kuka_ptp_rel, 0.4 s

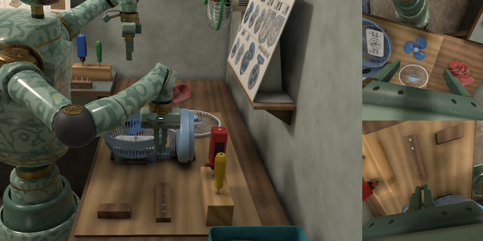R joints 85 54 -74 111 125 -120 7, 466 -262 157, 0 -1 -100, -100 2 0, 8. L joints 131 55 -95 129 -101 116 -144, 351 210 310, 0 0 -100, 0 100 0, 110. Torso joints 295. Base. Camera 449 -1219 700, 7 90 -43, 100 -6 4

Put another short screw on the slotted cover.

R: PTP_REL {A1 7.44, A2 -12.27, A3 -5.05, A4 0.97, A5 4.58, A6 -0.68, A7 14.55}
R: GRIP(7.1)
